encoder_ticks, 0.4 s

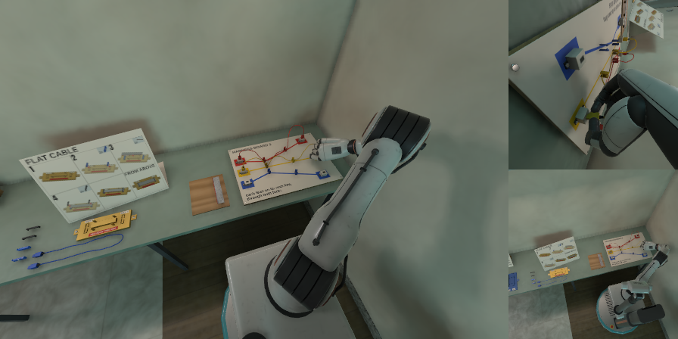R joints 56 49 87 -96 -79 4, 588 -403 842, 74 -13 -66, 9 99 -10, 0, tips 21 51 154, 26 82 157, 9 62 93, -14 60 82, -31 58 75. Torso joints 518. Base. Camera 13 133 1580, 59 -18 -79, -29 -96 0
2683,2603,3041,955,1148,2093,0,21,51,154,26,82,157,9,62,93,-14,60,82,-31,58,75,518,0,0,2048

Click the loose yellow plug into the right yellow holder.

2693,2587,3085,1032,1163,2052,11,25,43,155,24,89,156,9,62,105,-14,57,92,-30,56,85,518,0,0,2048
